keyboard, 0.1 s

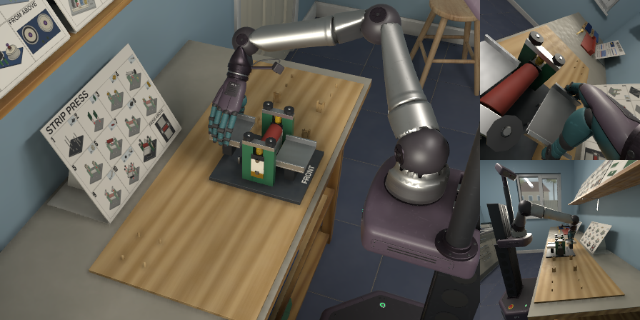R -20 1121 1410, -5 100 3, -34 1 -94, 96, tips 14 -15 121, 21 115 118, 4 113 122, -13 112 119, -28 107 100. Base. Camera 1237, 0 66 75, 100 0 0

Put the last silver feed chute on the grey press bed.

> d6 s2
